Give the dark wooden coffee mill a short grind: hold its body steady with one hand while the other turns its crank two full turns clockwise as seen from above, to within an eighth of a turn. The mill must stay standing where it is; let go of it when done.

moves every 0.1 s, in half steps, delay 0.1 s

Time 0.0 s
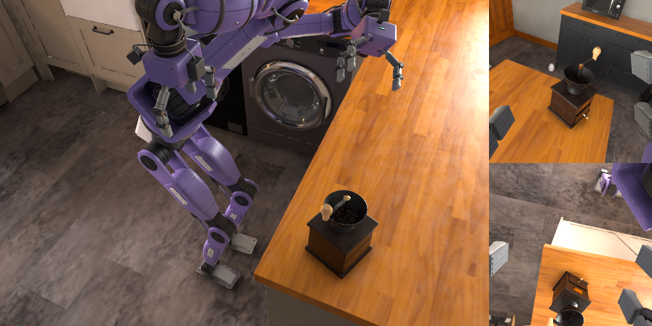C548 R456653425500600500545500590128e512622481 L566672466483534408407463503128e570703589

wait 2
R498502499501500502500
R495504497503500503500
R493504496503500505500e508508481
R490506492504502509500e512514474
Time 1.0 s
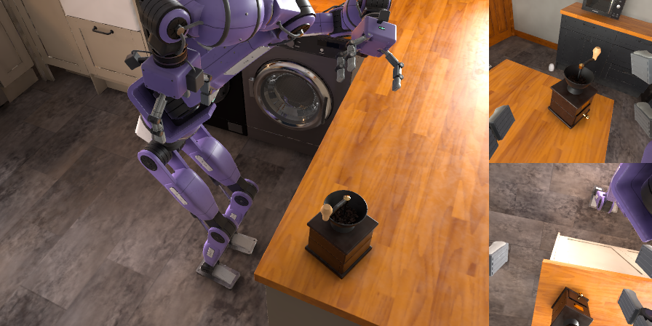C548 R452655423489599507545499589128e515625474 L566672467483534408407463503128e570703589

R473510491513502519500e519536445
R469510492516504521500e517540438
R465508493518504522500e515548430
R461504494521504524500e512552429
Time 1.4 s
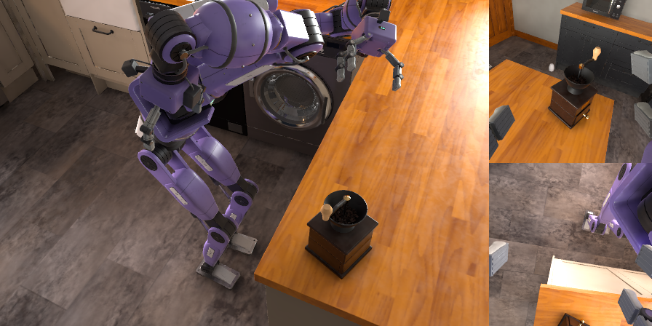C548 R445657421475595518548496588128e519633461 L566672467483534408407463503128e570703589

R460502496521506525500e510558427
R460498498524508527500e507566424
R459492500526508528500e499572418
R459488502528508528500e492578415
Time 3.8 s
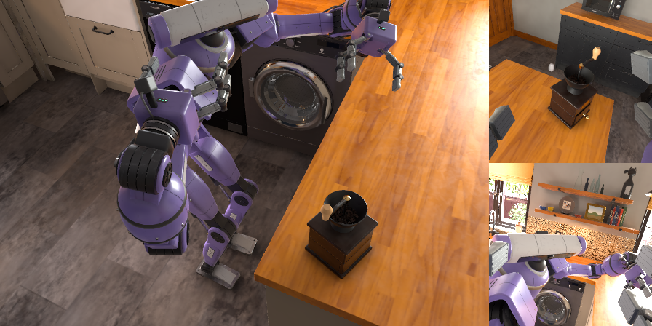C548 R468619420527491596596502473128e440705384 L566672466483534408407463503128e570703589

R593554438487536505500e427482505
R585566438484534508500e434478507
R576574437480530509500e440472507
R566582437478526510500e446470508
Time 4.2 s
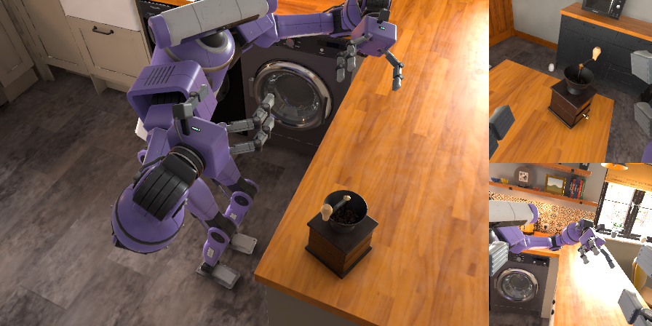C548 R489632406550503587586502450128e424701385 L566672466483534408407463503128e570703589

R556586438476522512500e456468507
R544588439474520513500e459466509
R534590441472516513500e467462507
R523588444475512515500e471464508
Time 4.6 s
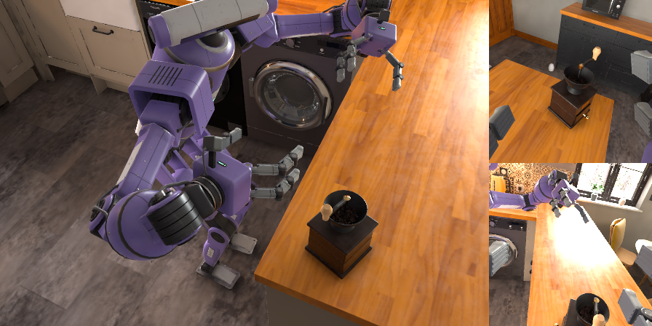C548 R500652393562522576578498437128e414694386 L566672466483534408407463503128e570703589

R515586448475510515500e479466506
R510582452475508515500e479470508
R503578456477506516500e487472505
R498572459481504515500e489470505
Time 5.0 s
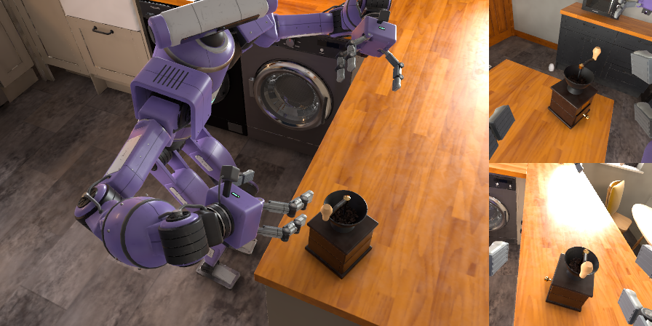C548 R504671381562542566574494433128e409687388 L566672466483534408407463503128e570703589

R493566465481502513500e489470505
R490558470483500513500e495476503
R490552471485500512500e499480502
R490546476487498512500e501482502
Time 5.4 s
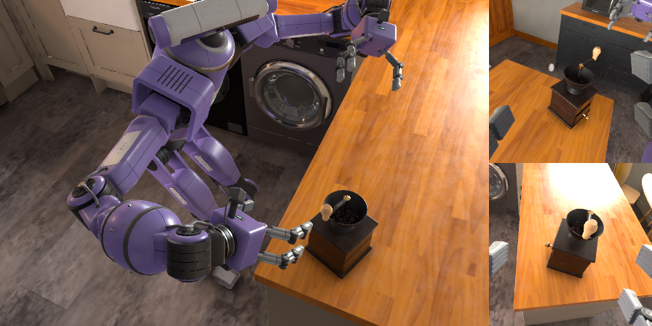C548 R502685374558556559574493434128e407681389 L566672466483535408407463503128e570703589

R489536480488498509500e502484499
R490532484492498508500e499488502
R493524487493500506500e500492500
R494516491495500505500e502492499
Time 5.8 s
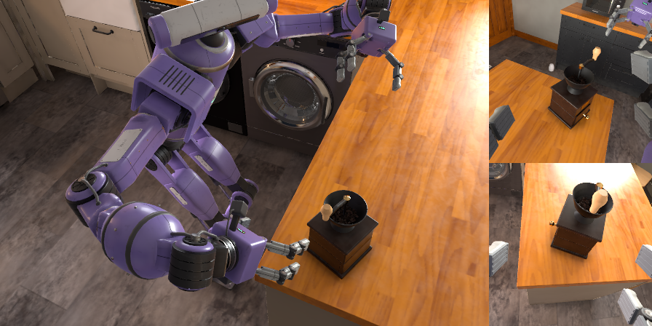C548 R500693369553564555576493435128e407678389 L566672466483534408407463503128e570703589

R497510495
hold
hold
hold
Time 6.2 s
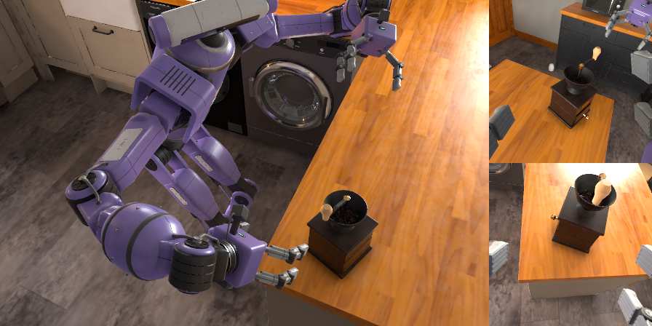C548 R499695368552566554576493435128e407677389 L566672466483534408407463503128e570703589

R508520506503500497500 L488502476507502488460
R520542513508502492500 L475504451514506474460
R531568517515506488500 L458504420523510461460
R539584523519508487500 L447504400529514453500
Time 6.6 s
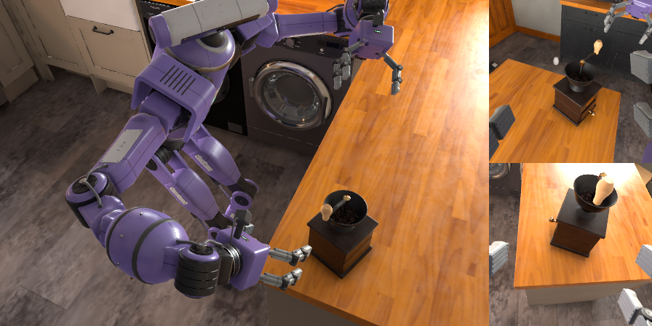C548 R502701371555562556575493434128e406679389 L562673459486543411403475504123e572699583

R544590526521506484500 L443502393532518448460
R544590528521506484500 L444504395534522450461
R545588530519508485500 L444504397535526452500
R547588531519508485500 L442504395535528454500
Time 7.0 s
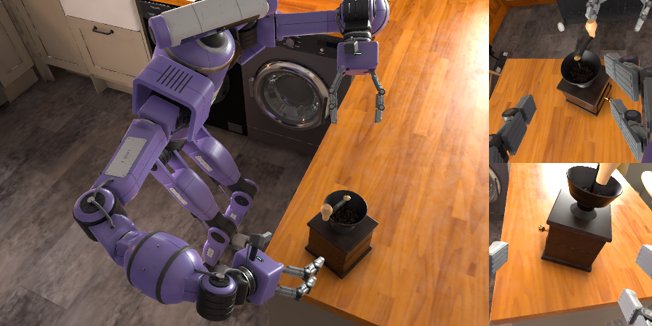C548 R512721377563546563572496430128e405692389 L550674435494568427402510518081e576680552

R550586534519506485500e518584506 L441504393536530457500
R550580534519506485500 L441504393539532459500
R543564530514506490500 L444504397538534463500
R531546523509504494500 L445502401537534468500
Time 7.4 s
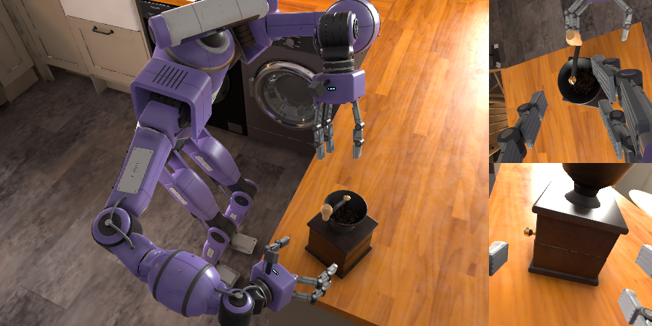C548 R523739384570530565569499427128e409710390 L538675412504587451417530547060e563660518

R516522512505502497500 L454502419531530475500
L463502439523522484500
R501500502 L481502468512512491500
hold
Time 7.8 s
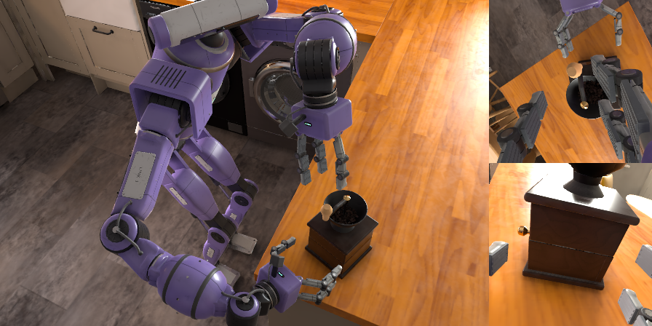C548 R525743387571526566568500427128e412718392 L529675396510595471434529569060e538649492

hold
hold
R508510506 L500510494
R519518516499502498500 L499522490
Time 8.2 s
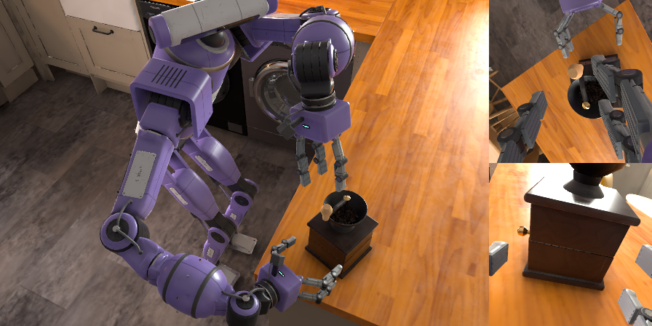C548 R526743387571526566568500427128e411717392 L529675395511595470434529569060e536649491

R534520528 L503538487
R545514538 L507546486
R543508538 L506550484
R535502530 L504548484
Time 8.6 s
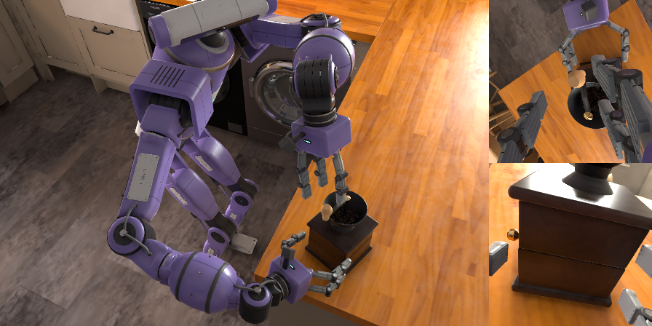C548 R534747394571526565567500426128e414721392 L530684392511595470434529569060e537653489

R524500523 L503542487
R519500516 L503534489498500501500
R511500510 L502526491
R503500503 L503518495
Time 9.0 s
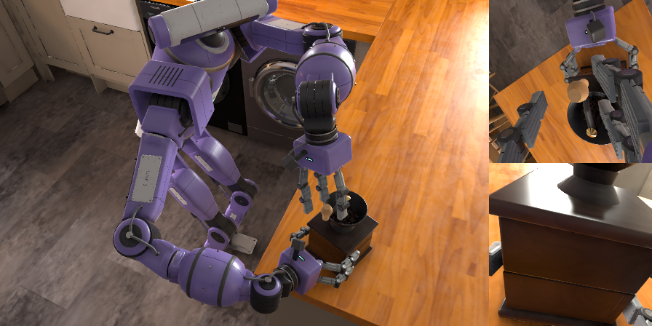C548 R539747399572526565567500426128e418723392 L531693389511595470434530569060e537658488

L501510498
hold
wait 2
R500500500500500500460 L500498500500500500460
R500500500500500500460 L500498500500500500460
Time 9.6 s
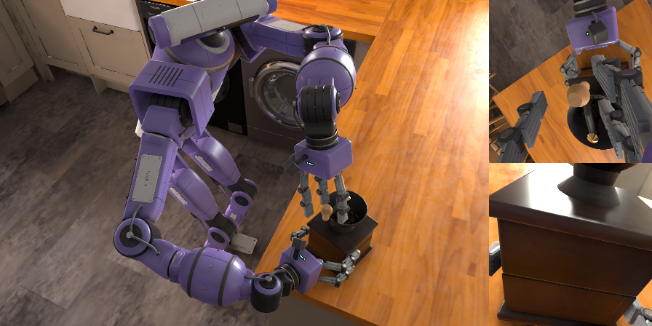C548 R539747399572526565567500426128e418723392 L531695389511595470434530569060e538659488

R500500500500500500460 L500500500500500500460
hold
L500500500500500500460
R500500500500500500460 L500500500500500500471
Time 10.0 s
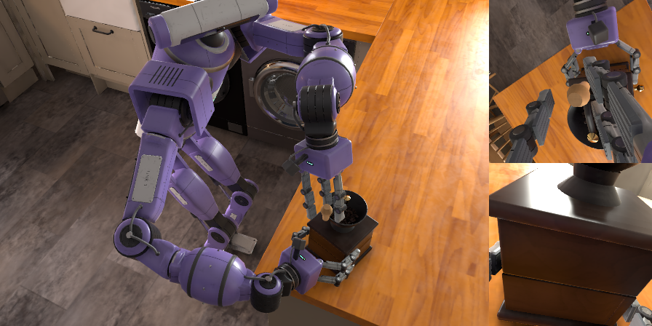C548 R539747399572526565567500426118e418723392 L531695389511595470434530569033e538659488

R499500502500500500460
R499500502500498500490
R499500502500498500490
R499500502500500500490
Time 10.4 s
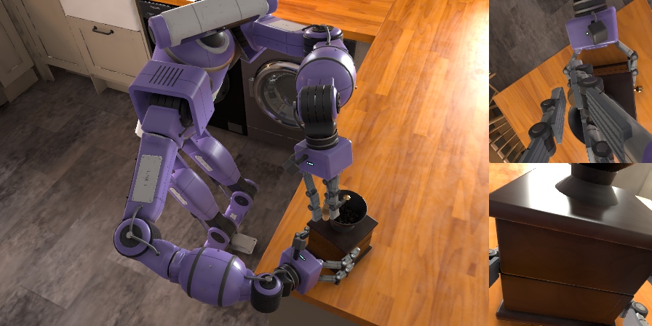C548 R539747399572526565567500426116e418723392 L531695389511595470434530569014e538659488

hold
hold
hold
hold
R501510502 L489502515501506498500
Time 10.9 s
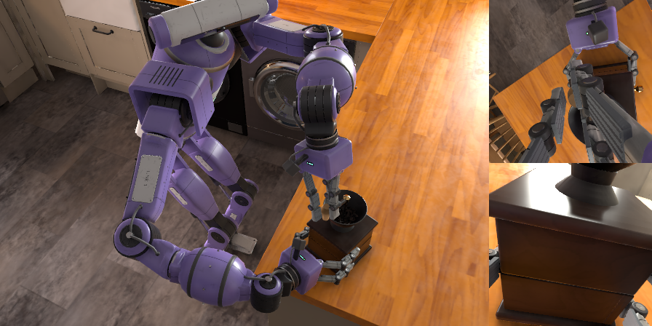C548 R539747399572526565567500426116e418723392 L531695389511595470434530569014e538659488

R501518504 L477502531503514495500
R501520504 L477502545506524492500
L480502557508534490500
L489502569510544489500
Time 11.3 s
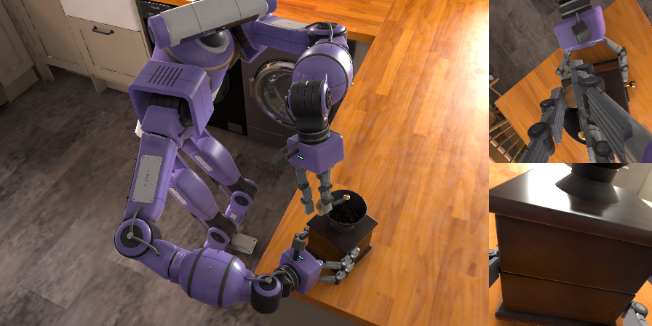C548 R539748399572524565567500426116e418724393 L527695395511595470443531576015e542659491

L503502576511550487500
L519502574511552487500
L537502569511554487500e548512549
R501514502 L553502559511554487500
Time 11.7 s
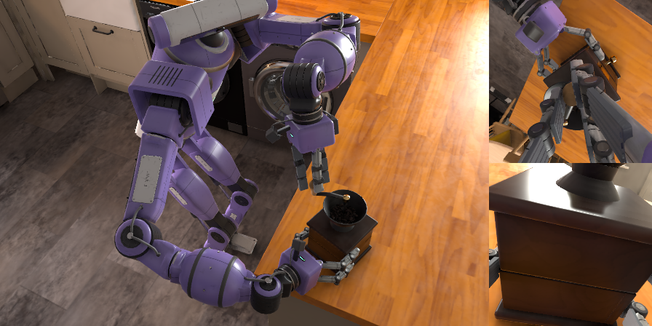C548 R539748399572524565567500426116e418724393 L527695410511595471477531593015e552659502

L562502546511552487500
L570500529509552485500
L578502515508552483500
L583502495506552484500
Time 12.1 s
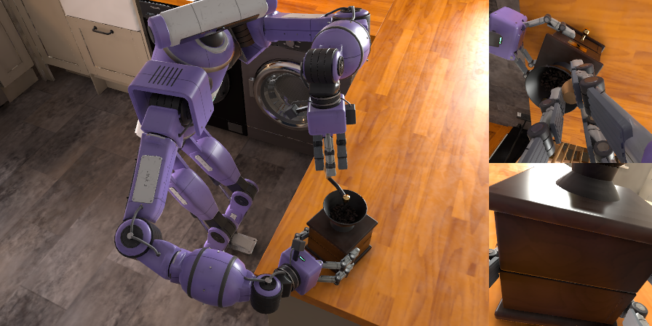C548 R539748399572524565567500426116e418725393 L538694420510596473520525595015e561662512

L582502474504552484500
L571504457504552482500
L560504443501552481500
L546502432501552481500
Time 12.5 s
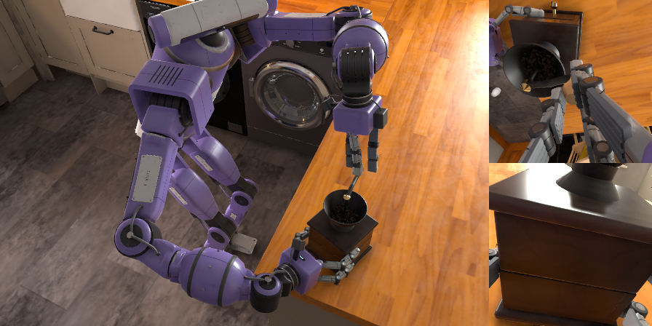C548 R539748399573525564566500425116e418725393 L554695417510596473559516579014e561662512

L532500425501550481500
L513500424500546484500
L498500430500540485500
L491500442499528488500
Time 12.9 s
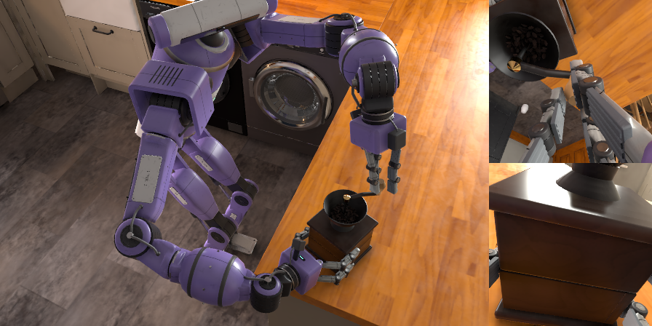C548 R539748399573525564566500425116e418724393 L561695403510595472585506552014e552661501

L489500457496514493500
L496502476495484503500
L501502489491454513500
L502500493489428521500
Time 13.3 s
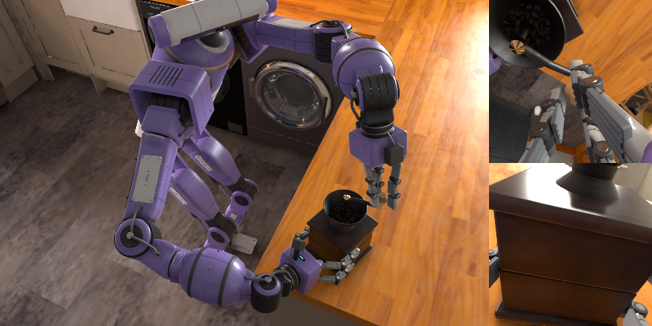C548 R539748399573525564566500425116e418724393 L560695395511595471589503545014e545660493

L503500495487410528500
L503500497488402532500
L506500498488398532500
L506500498486396533500
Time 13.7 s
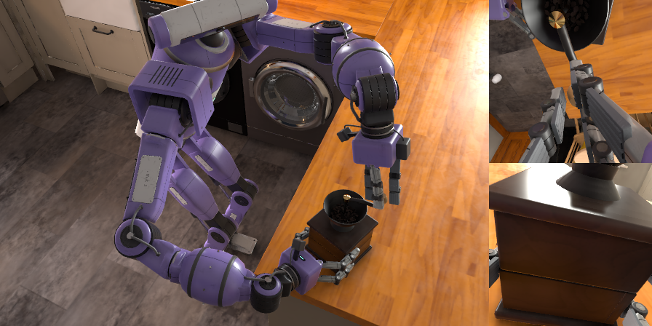C548 R539748399572525564567500425116e418724393 L560695394512595470542523588014e545660493

L506502500486396533500
L509502504486396535500
L507502504486396535500
L505502505488398534500
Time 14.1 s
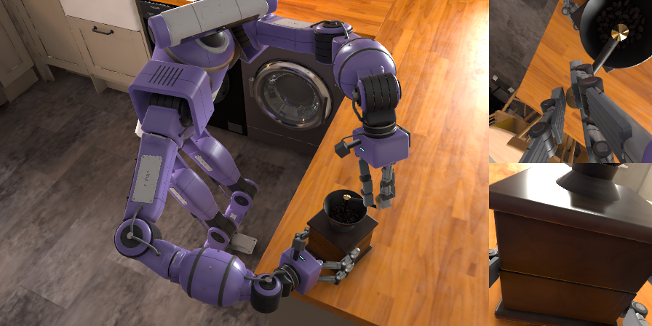C548 R539748399572524564567500425116e418724393 L561695395512594469460533586014e546661494

L503502503488398534500e507510502
L501502504486396535500
L502504506488396532500
L499504504488400532500
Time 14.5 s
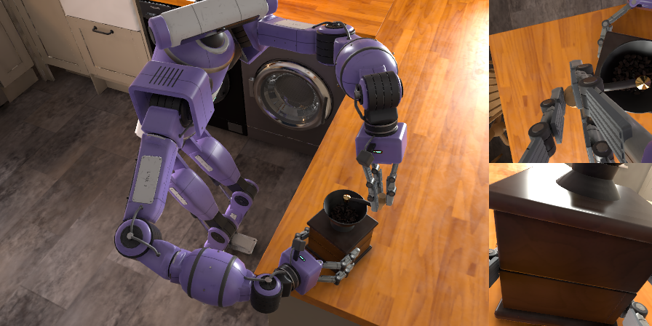C548 R539748399572524565567500425116e418725393 L562695396512594469406520526014e547662495

L497504503490406532500
L496504501491422527500
L494504500493442520500
L494502500497468511500
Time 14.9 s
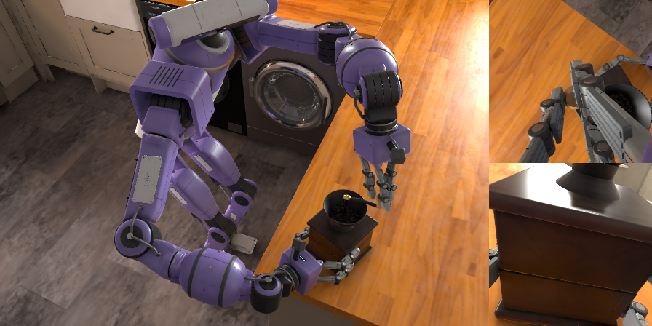C548 R539748399572525565567500425116e418725393 L562695397512594469410498457015e548663496

hold
hold
L488502485500508500500
L480502470501518496500
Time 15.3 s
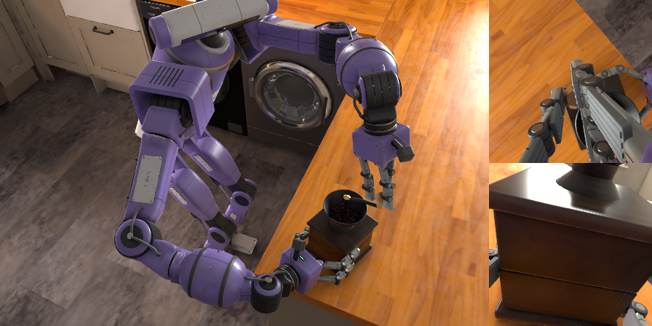C548 R539748399572525565567500425116e418725393 L562695397513594470417493444015e548663496

L464500456504532491500
L447500448505546486500
L430500452506556484500
L421500465508562481500
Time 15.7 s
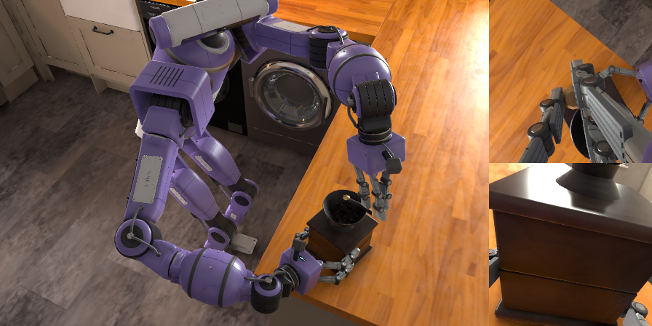C548 R539748399572524565567500426116e418725393 L557695390513594469407500463015e540661489

L415500485507566480500
L416500503507566480500
L421500523509566481500
L428500540512566482500
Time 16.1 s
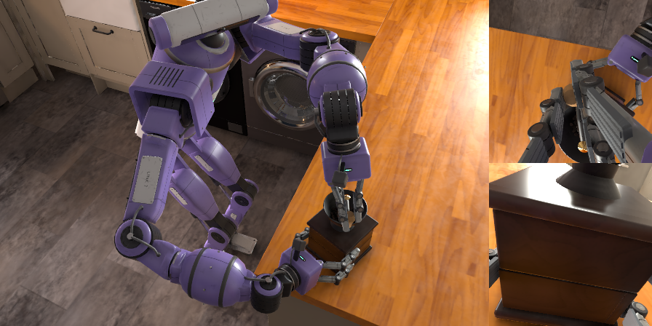C548 R539748399572525565567500426116e418725393 L540695386513594469402517509015e536660486

L442500554512566482500e538506525
L457500565512564482500
L476500573512564484500
L493500576512564484500
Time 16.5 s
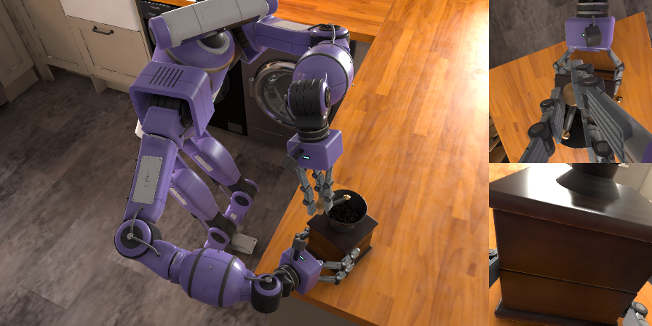C548 R539748399572525565567500426116e418725393 L527695396512595470422528556015e544661492

L511500576512562484500
L526500570512562484500
L545500561512564484500
L559502551512564482500
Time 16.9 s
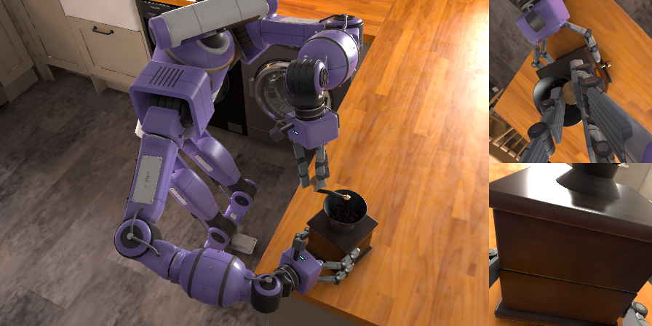C548 R539748399572525565567500425115e418725393 L528695412511595471462531587015e555662504

L569502536510562483500
L577502519510562483500
L582502499509562481500
L584502480507560480500
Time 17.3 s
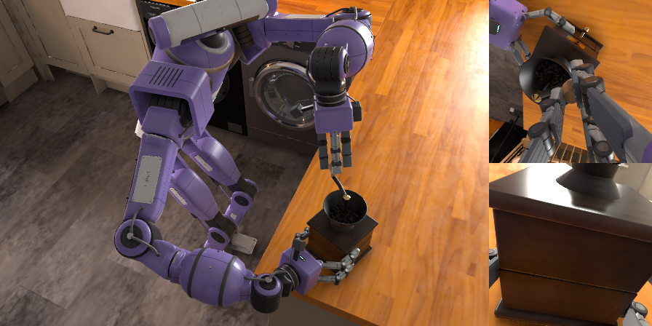C548 R539748399572525564567500425116e418725393 L541694421509596473513526596015e562663513

L576504457505560480500
L566502444503562481500
L548502430503562479500
L533502421500560477500
